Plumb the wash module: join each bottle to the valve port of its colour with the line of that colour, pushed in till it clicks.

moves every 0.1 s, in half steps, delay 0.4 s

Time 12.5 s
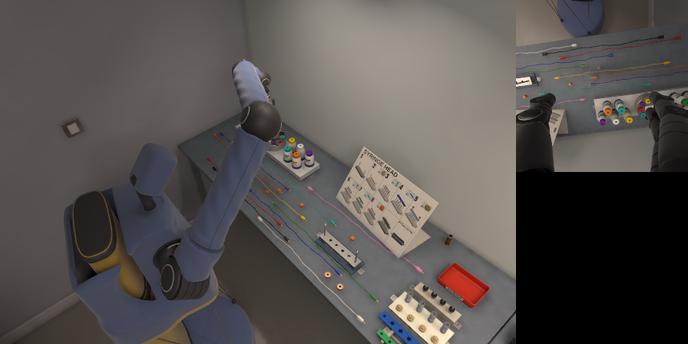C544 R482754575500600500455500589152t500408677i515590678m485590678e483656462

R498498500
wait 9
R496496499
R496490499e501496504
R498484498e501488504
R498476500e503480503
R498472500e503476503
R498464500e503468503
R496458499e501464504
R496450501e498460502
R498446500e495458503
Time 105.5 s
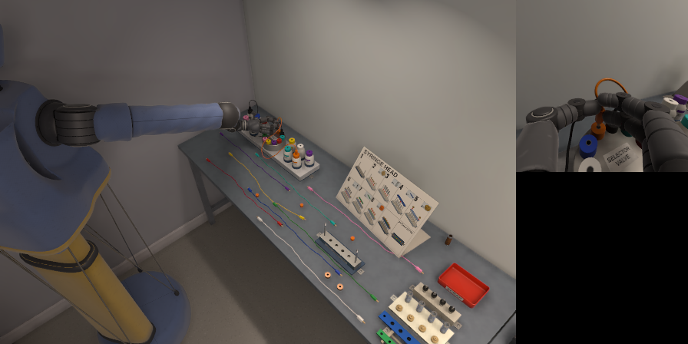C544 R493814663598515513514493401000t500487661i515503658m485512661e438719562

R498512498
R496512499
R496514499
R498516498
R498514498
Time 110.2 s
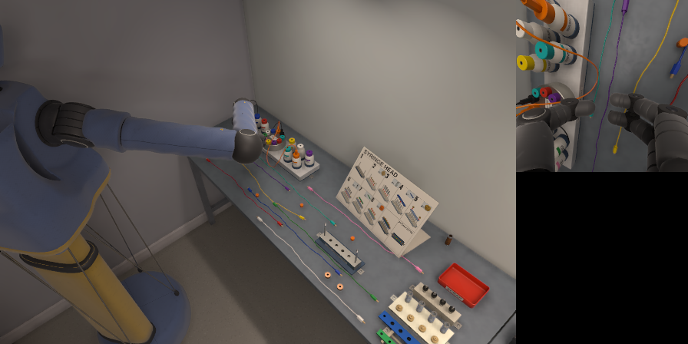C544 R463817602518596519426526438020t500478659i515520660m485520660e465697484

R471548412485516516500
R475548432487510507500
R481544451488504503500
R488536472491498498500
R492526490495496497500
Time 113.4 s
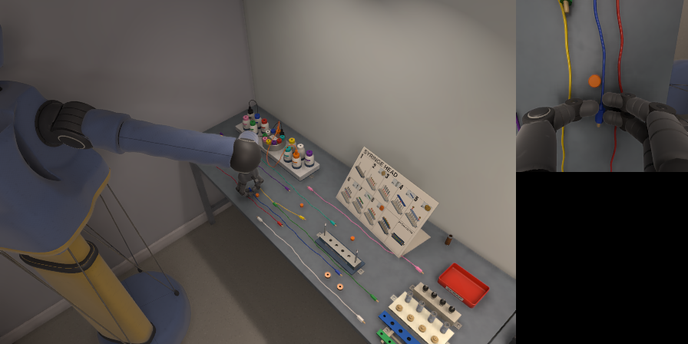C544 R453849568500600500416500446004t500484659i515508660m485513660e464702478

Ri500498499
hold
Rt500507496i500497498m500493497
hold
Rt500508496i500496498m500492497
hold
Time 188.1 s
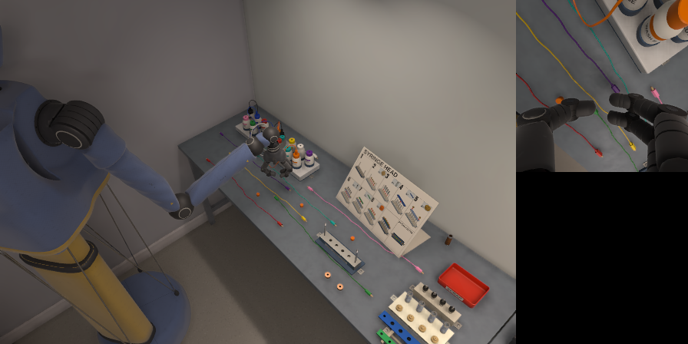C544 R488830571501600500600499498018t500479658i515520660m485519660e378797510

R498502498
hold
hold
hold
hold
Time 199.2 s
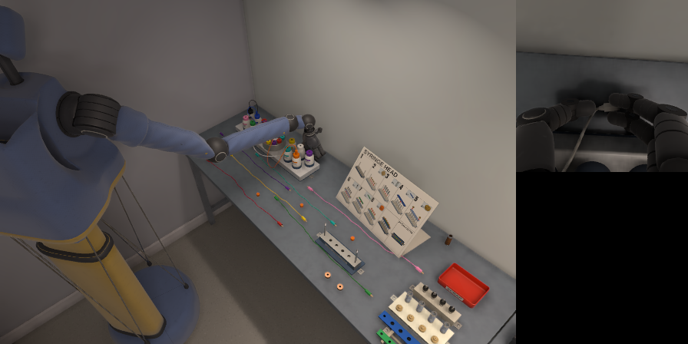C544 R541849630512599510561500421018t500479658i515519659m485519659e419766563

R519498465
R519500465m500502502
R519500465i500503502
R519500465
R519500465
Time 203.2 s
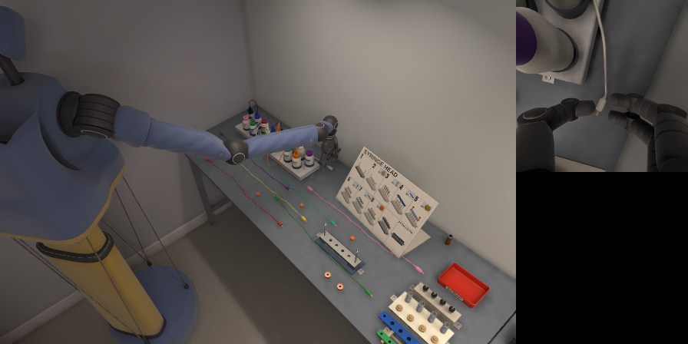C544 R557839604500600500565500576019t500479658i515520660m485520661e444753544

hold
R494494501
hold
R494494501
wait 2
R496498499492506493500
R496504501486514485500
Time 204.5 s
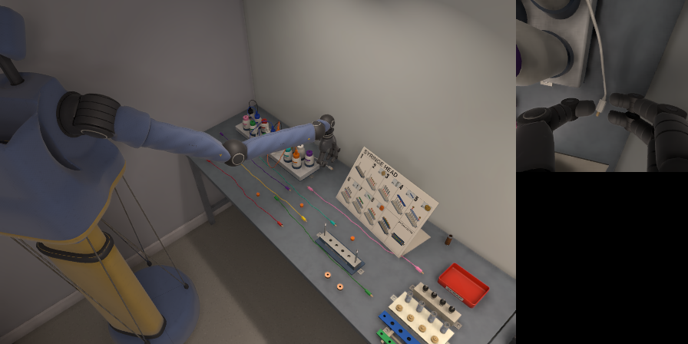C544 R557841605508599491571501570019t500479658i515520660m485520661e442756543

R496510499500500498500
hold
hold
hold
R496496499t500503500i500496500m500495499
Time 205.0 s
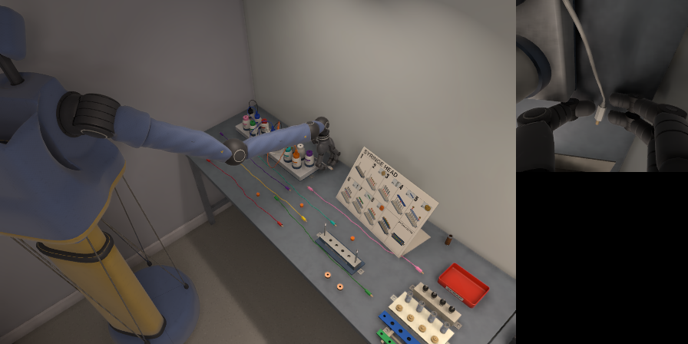C544 R558848605515597482576500565019t500479658i515520660m485520661e443755544

Rt500504500i500495500m500494499
Rt500504500i500495500
Rt500504500i500495500m500495500
Rt500503500i500495500m500496500
Rt500503500i500495500m500495500
Rt500499500i500495500m500501500
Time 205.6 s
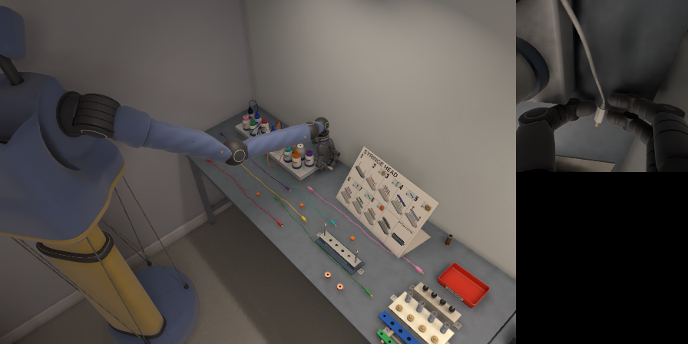C544 R558848605515597482576500565012t500482659i515516660m485516660e443755544

Rt500504497i500497498m500497498
Rt500513492i500491494m500490494
Rt500520488i500486491m500483491
Rt500521485i500486491m500480489
Rt500522485i500488493m500479488
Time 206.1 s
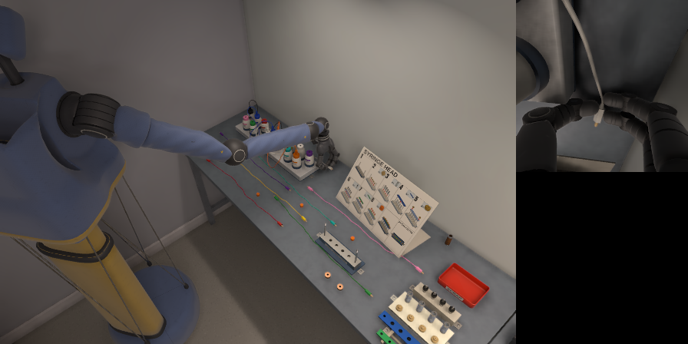C544 R558848605515597482576500565005t500484659i515509660m485513660e443755544

Rt500522484i500488493m500478488
hold
Rt500522483i500487492m500477487
hold
hold
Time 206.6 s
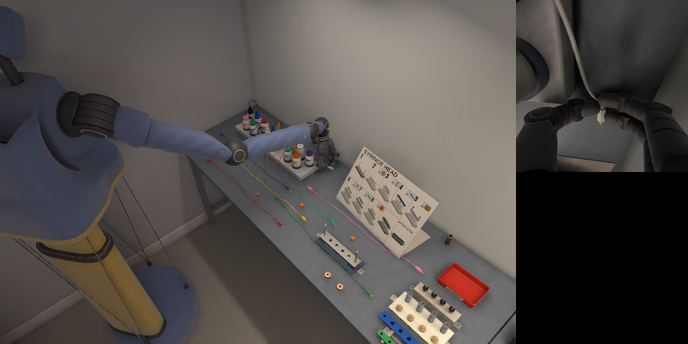C544 R558848605515597482576500565000t500487659i515503657m485514661e443755544

hold
R496476499504498499500
R494456499506494499500
R485434499513494495500e487528468
R479416498518494490500
R472406494525498484500e454560459
R465408497533502483500e438566466
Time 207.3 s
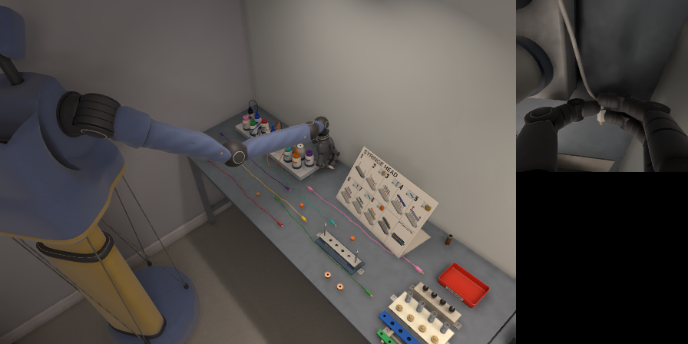C544 R558844605515598485575498566000t500487660i515503658m485514661e441758541

R460408496537506480500
R458414497540512477500
R457422499542514479500
R456428497545514480500
R459432499545516482500
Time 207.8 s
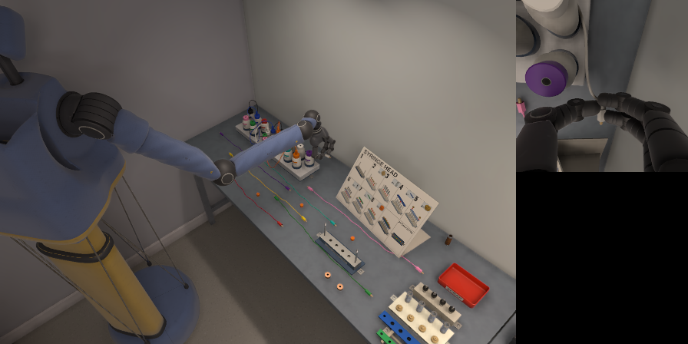C544 R551820605530595510572470563000t500487660i515503658m485514661e424777531

R459438501546518484500
R459444501548518486500
R459448501548516487500
R462452502549516489500e409516554
R464456504550516493500
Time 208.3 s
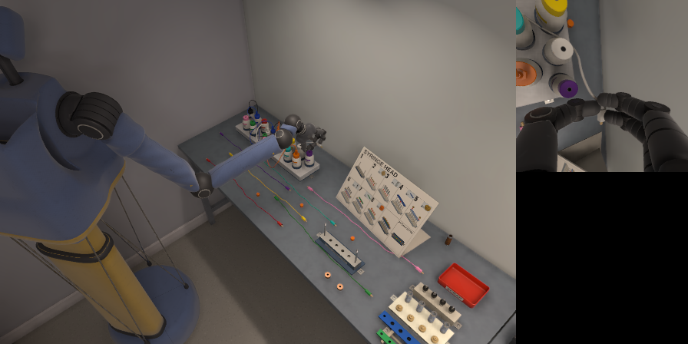C544 R540801605549577540571438533000t500487660i515502658m485514661e396792533

R464462504550516495500
R464464506551514499500
R468470505551512501500
R471476506552510505500
R473482508551510509500
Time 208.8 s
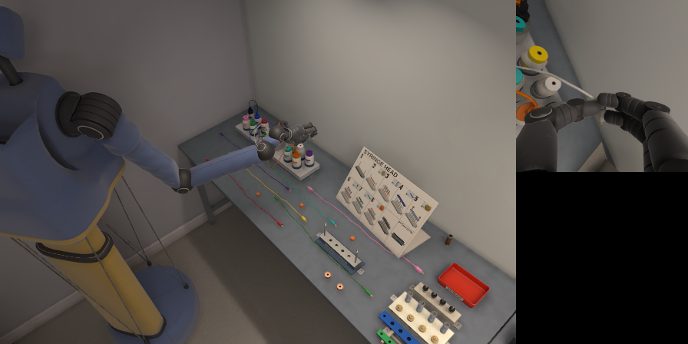C544 R531789606562550560568427490000t500487660i515502658m485514661e371796550

R475488509550508512500
R478496511550506514500
R481504514549504518500e488482537
R485516517545502521500e497482535
R490532521542500526500e504484528
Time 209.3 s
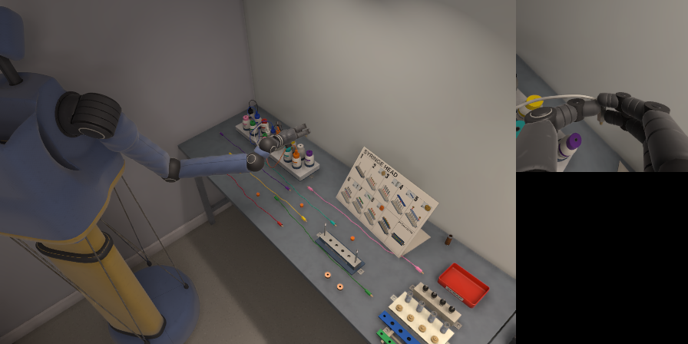C544 R524783608567523571569445453000t500487660i515502658m485514661e359792564

R496550521535500529500
R503560522522500526500
R504566520512500520500
R503556516503500512500e513498501
R501544512497500505500
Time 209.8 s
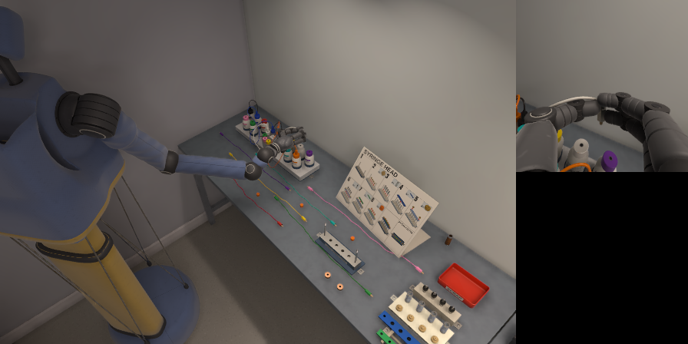C544 R521790614566508575575484436000t500487660i515502658m485514661e356788572

R500528508494500501500
R497516505
hold
hold
hold
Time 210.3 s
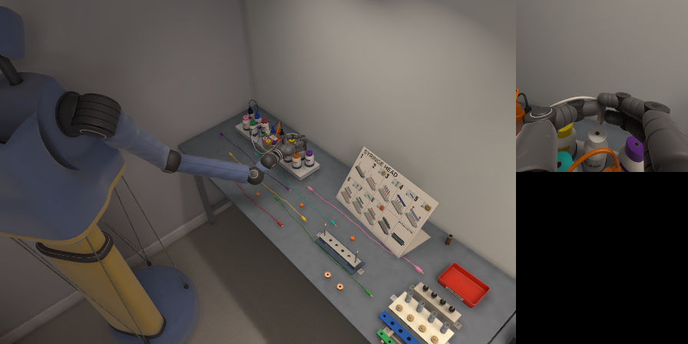C544 R522805618565511575576494435000t500487660i515502658m485514661e358788572

hold
hold
hold
R498496498
R500496498
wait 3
R497498497500500502500
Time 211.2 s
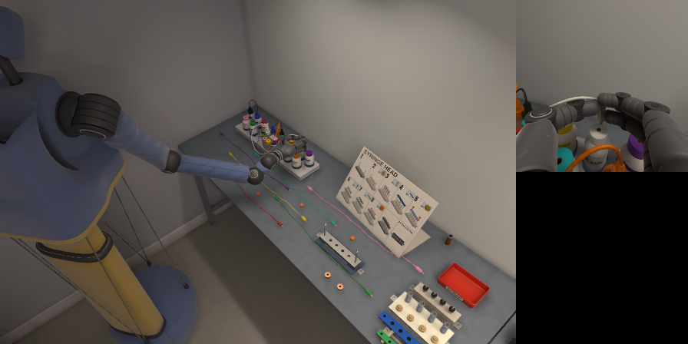C544 R522806618565512575576494435000t500487660i515502658m485514661e358788572

R495502497501500506500
R495504497502500508500
R496504499503500505500
R498504498503500503500
R498506498
R498508498
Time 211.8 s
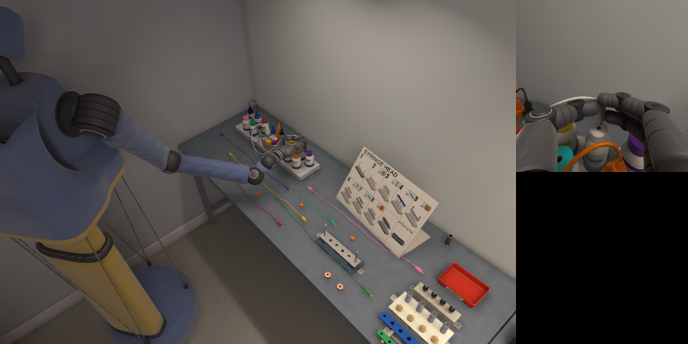C544 R522807618564514575576497435000t500487660i515502658m485514661e358788572

R498508498
R498512498
R498514498
R500518498
R500516500
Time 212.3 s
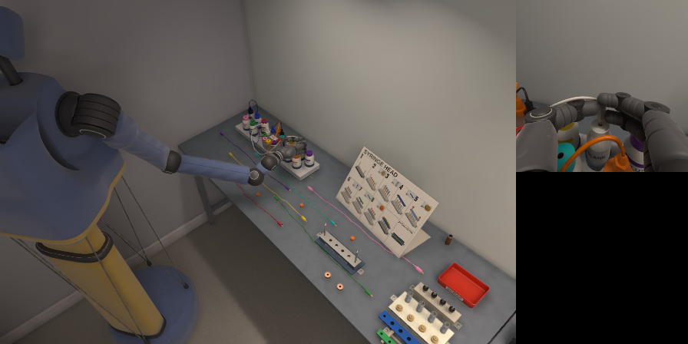C544 R522809618564514575576499435000t500487659i515502658m485514661e358788572

R500518498
R500518498
R498520498
hold
hold
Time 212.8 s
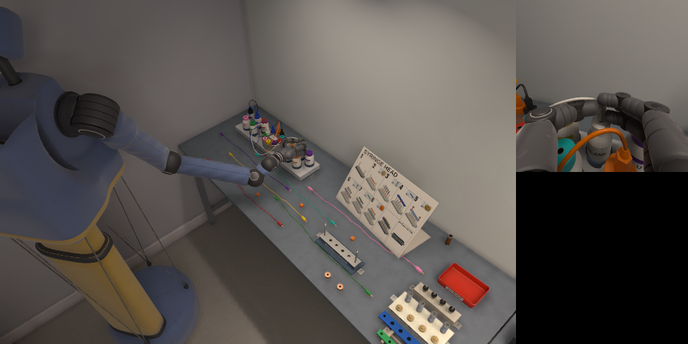C544 R522811618564514575576499435000t500487659i515502658m485514661e358788571

R502504500t500523484m500476487e505496505
R502500500t500517488i500494494m500481490
R502498500t500504496i500507500m500494496
Rt500494500i500515502m500503498
Rt500493500i500516502m500505498
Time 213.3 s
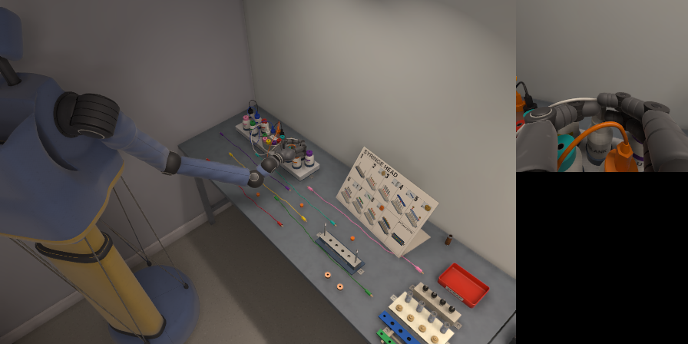C544 R522812618564514575576499435000t500487659i515502658m485514662e358788571

Rt500493500
Rt500497500i500505501
Ri500501500
hold
Rt500501500
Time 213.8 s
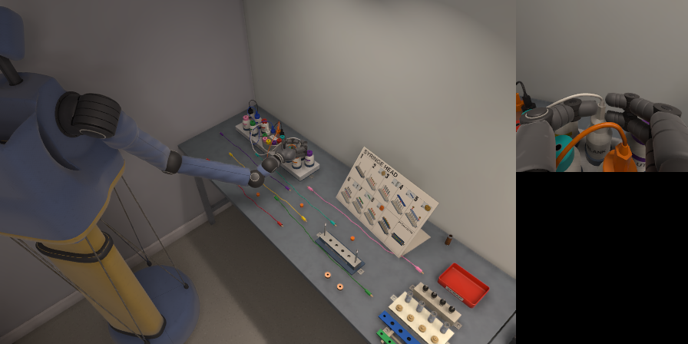C544 R523813618564514575576499435015t500480659i515518660m485518659e359788571

Rm500499500
hold
Rt500499500i500501500m500501500
R495484497498500498500t500498500
R495464495496500499500
R488448492483498496500
R481442486467494491500
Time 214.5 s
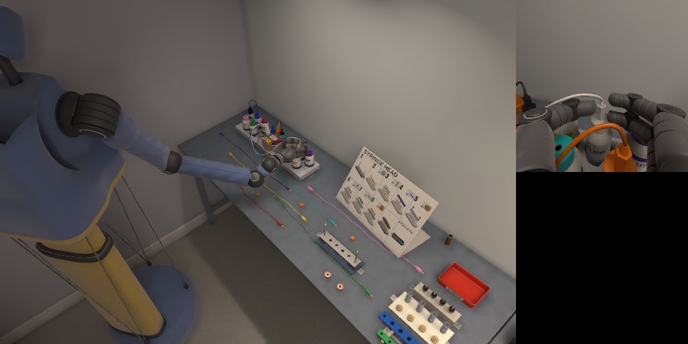C544 R522813618564514575576499435016t500480658i515519660m485518659e358788571

R473448481458490487500e486510485
R471460482454488485500
R468474484452486486500
R468484486454484485500
R467488489454480485500
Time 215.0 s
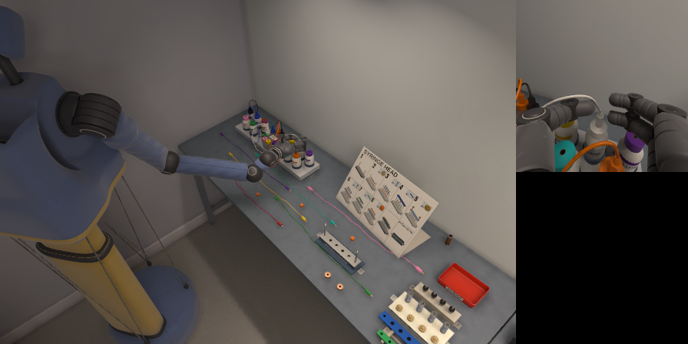C544 R519802615563527573578481440019t500478658i515520660m485520660e354789570

R467492491454478485500
R468496493454476485500e515522448
R466498495456474487500
R465500497459474488500
R465502499459472488500
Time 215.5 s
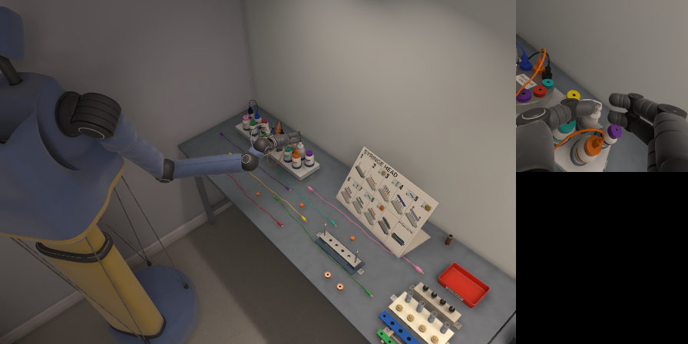C544 R510798612556550566580449470019t500478658i515520660m485520660e353795558

R465504501459468490500
R464506504459468492500
R464506506461466492500
R463508508461464492500
R463508510464462493500
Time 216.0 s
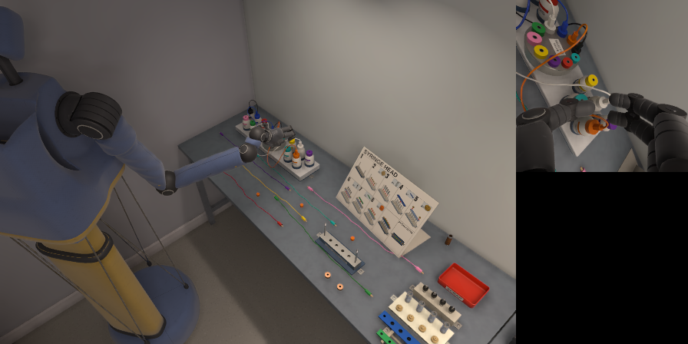C544 R502800611549567556577436510019t500478658i515520660m485520660e358800544

R464510512464460495500
R463512516467460497500e495462599
R463514516467460499500e491470573
R459516519467458499500e493472561
R460516521469458499500e500482539
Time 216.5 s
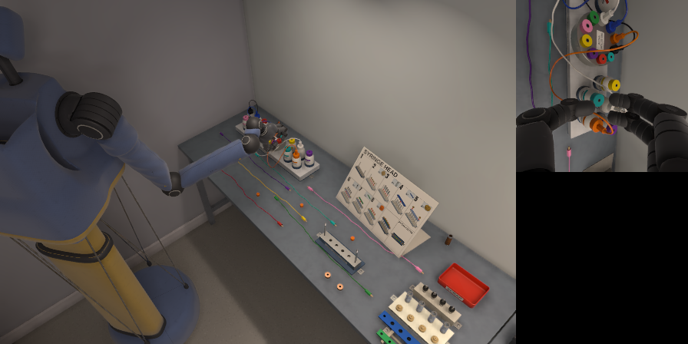C544 R492803613538582544560442555019t500478658i515520660m485520660e363796553

R462518523471458500500e502488526
R462518524472456502500e503488522
R461520527474454502500e504492511
R459524529476454503500e507496503
R460526531476454503500e510500498
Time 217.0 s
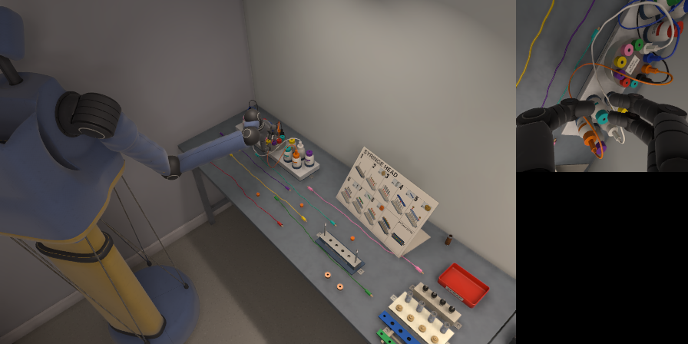C544 R481809618525593528526465590019t500478658i515520660m485520660e359790567

R462528533478454505500e514500499
R465532536481452506500e517500494
R464536541481452508500e522502487
R465542544483454508500e528502488
R469548548487456507500e532500489
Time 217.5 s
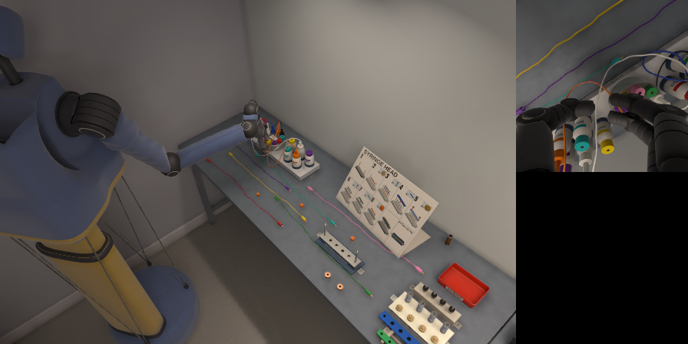C544 R471816625514598515489486598019t500478658i515520660m485520660e359789569

R480550547491462506500e541498489
R490548541493472506500
R500538531497482503500
R506528519
R506514507502498502500
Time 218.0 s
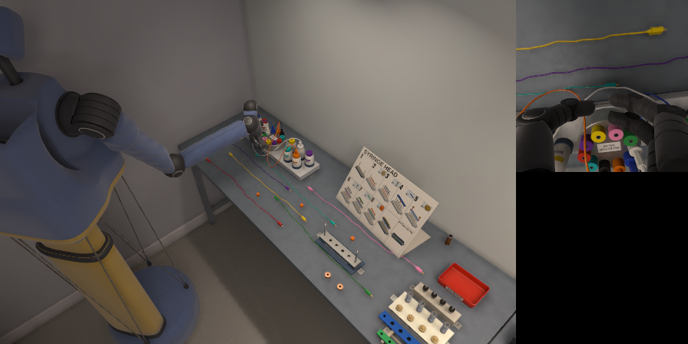C544 R463829637502600502448499586019t500478658i515520660m485520660e366790566

R500502502
hold
hold
hold
R494502483502502500500
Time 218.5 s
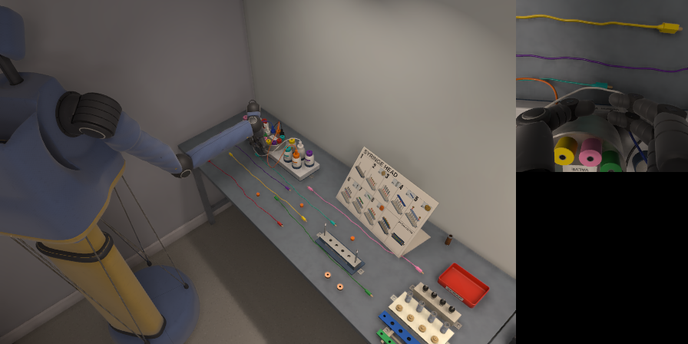C544 R463838643499600499439500579019t500478658i515520660m485520660e372789565

R493510469500506500500
R490518463500508500500
R490524465500508498500
R493530475
R497528486500502500500
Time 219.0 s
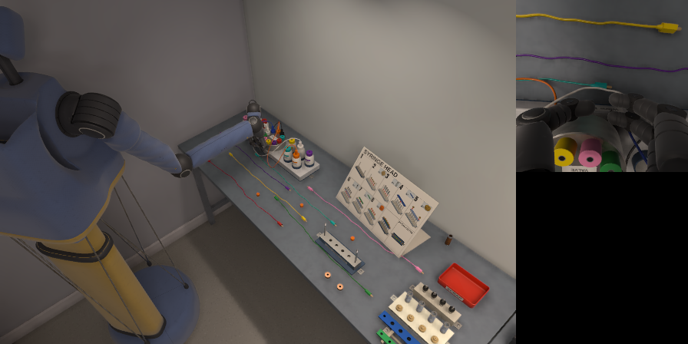C544 R463839640499600500440500580019t500478658i515520660m485520660e370790563

R499522494
R498512498
R498504498
Rt500500501m500501501
Rm500501502
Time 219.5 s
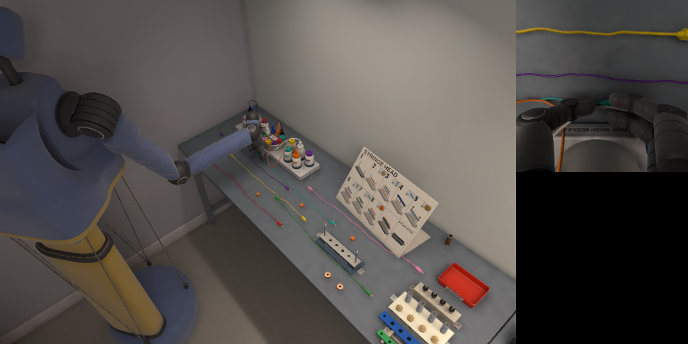C544 R462847635500600500444500583019t500478658i515520660m485520659e370794556

hold
R495500497
R490500494
R483500489
R476498483m500501501
R471496478t500499500
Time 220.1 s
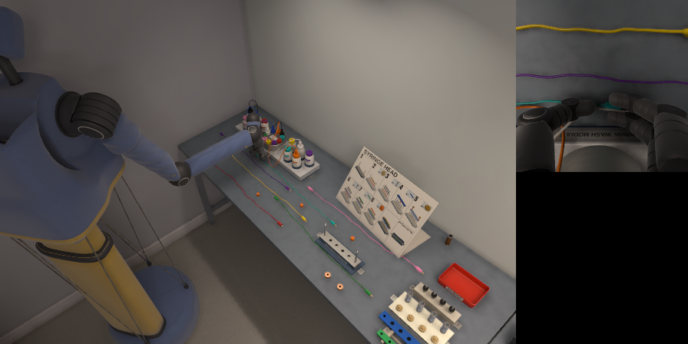C544 R462847635500600500444500583018t500479659i515520660m485519660e370794555

R468498476
R469496478
R471496478m500500499
R470498476
R470498476
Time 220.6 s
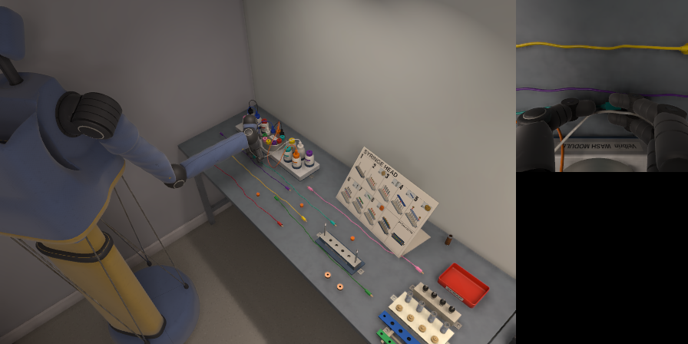C544 R456848631500600500444500583019t500478659i515520660m485520661e362796553

R473496479
R474496483
R481496486
R490482492500494500500e491494514
R495468497500484500500e491488533
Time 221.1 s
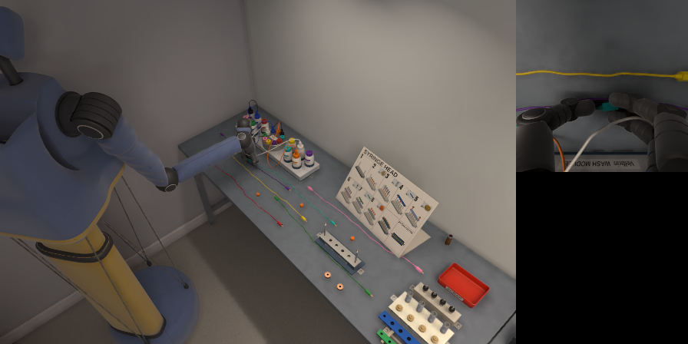C544 R449848625500600500444500583019t500478659i515520660m485520660e353798551

R500462498500462498500e496488529
R503462497500442498500e501492522
R503470495498434498500e506496511
R503478497500434498500e511500502
R505484497500432498500e512500497
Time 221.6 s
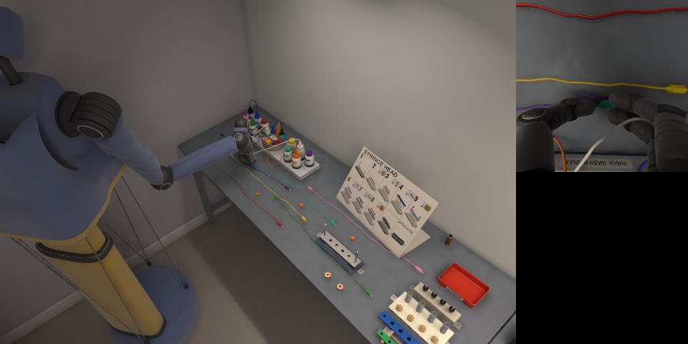C544 R447842623500600501433499574019t500478659i515520660m485520660e348797556

R503490495500432498500e513502493
R501494496500432498500m500502501e509500496
R499496494499430496500e510502492
R499500494501430496500m500506502e509504492
R498502490501428496500m500509503e507508484
